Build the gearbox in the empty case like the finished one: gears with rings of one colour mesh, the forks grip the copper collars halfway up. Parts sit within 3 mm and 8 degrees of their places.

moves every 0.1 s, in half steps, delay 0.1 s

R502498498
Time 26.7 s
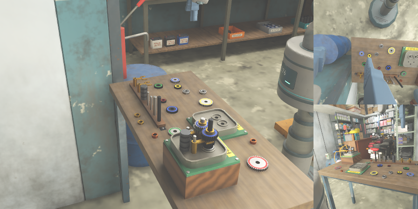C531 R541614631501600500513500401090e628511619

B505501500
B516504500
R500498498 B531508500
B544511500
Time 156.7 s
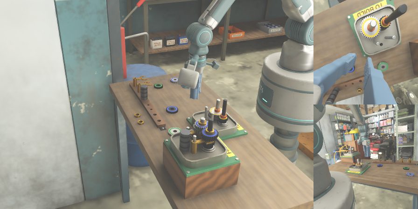C531 R532665545500600499473499404026e596536574

R407498593502484500500
R407498593500484500500
R405498594502482502500
R405498592502482502500
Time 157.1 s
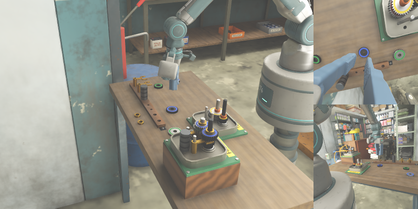C531 R512665564500600499485499401026e585543583

R407498591502482502500
R407498591502482502500
R407498591502484502500
R409502589500486502500
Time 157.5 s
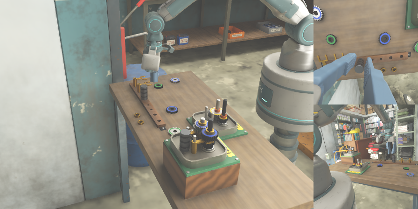C531 R492665582500600500498500400026e575554591

R421520577500488502500
R438538562502490502500
R463544535
R485536515
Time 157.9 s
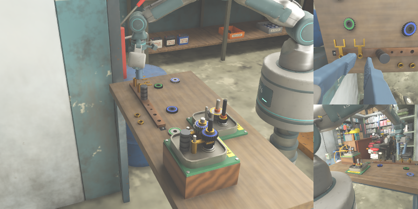C531 R478672595501600500505500400026e566570598

R500518500
R504504498
hold
hold
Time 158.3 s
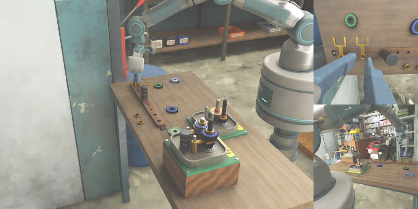C531 R477675595500600500504500400026e565571598

hold
hold
hold
R504498496
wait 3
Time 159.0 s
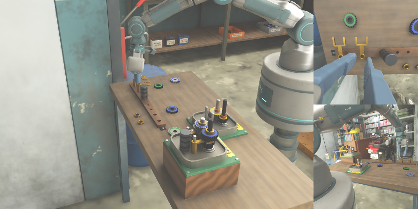C531 R477675594500600500504500400026e565571597

R502510500
R502522500
R502530500
R502526500
R502524502
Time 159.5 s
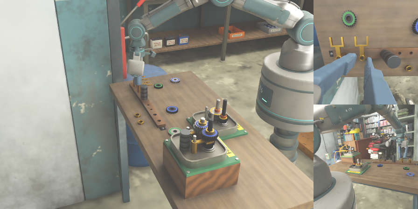C531 R477679594500600500504500400026e564574597

R502524502
R502518502
R504510500
R504502500
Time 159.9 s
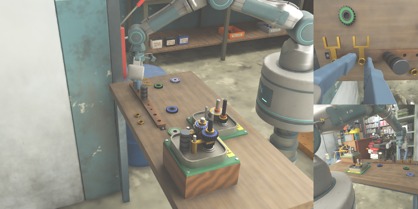C531 R477684595500600500504500400026e563576598

hold
R502498500
R502498500500500500474
hold
hold
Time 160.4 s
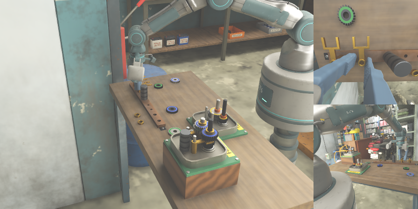C531 R477685595500600500504500400026e563576598

hold
hold
hold
hold
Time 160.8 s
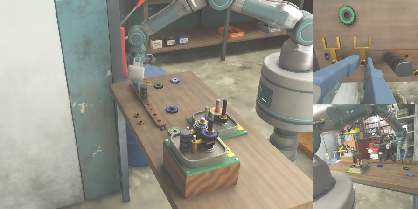C531 R477685595500600500504500400016e563576598

hold
R502484496
R502470496
R502450496
R504438494
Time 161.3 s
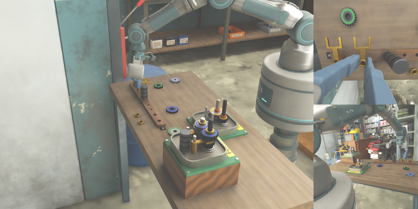C531 R477680595500600500504500400016e564574598

R510414488
R519400477
R542406450
R565434420
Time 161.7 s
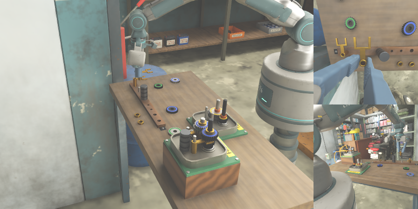C531 R481663590499600500504500400016e570561595

R582466399500500498500
R586486391
R588498391
R588498391
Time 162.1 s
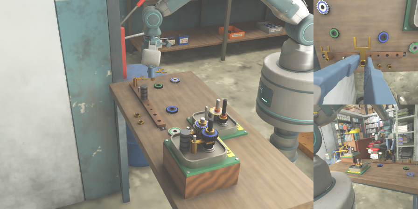C531 R498659569500600501504501400016e581548585

R588498391
R588496391
R588496393
R588496393
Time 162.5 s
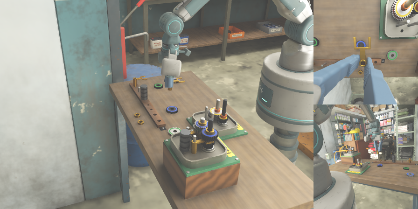C531 R517659547499600501504501400016e590540575

R588498393
R588498393
R582498399
R573500411
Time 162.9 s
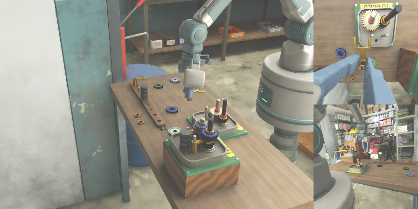C531 R534659526499600501504501400016e600536565

R552506438
R531508465
R513506485
hold
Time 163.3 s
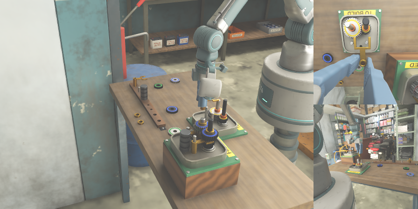C531 R542661517500600501504501400016e602536560

hold
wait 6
R502496506
hold
hold
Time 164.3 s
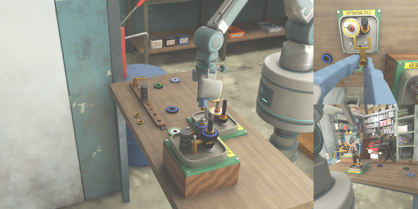C531 R542661517500600500504500400016e602536560

hold
R506500504
R514502505498500500500
R524504507
R530504507
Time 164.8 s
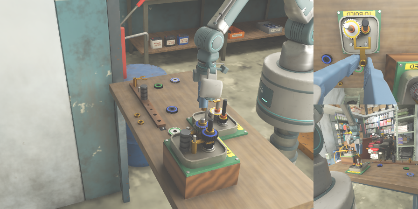C531 R544662518500600500504500400016e603535561

R534508509
R534508509498500500500
R528506507
R520502505
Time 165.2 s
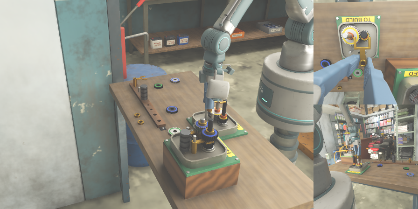C531 R550664519500600499504499400016e606533562

R510504504
R504504502
R502508502
R502510502
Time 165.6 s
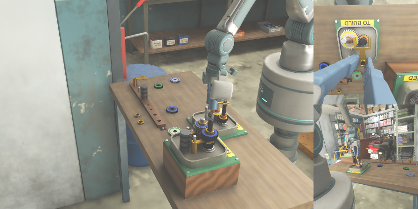C531 R552665519500600499504499400016e606534561

R502520504
R502536504
R502554504
R500556502
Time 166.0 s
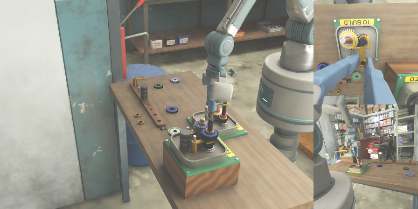C531 R552670519500600499504499400016e603537559

R500538504
R502522504
R502508504
hold
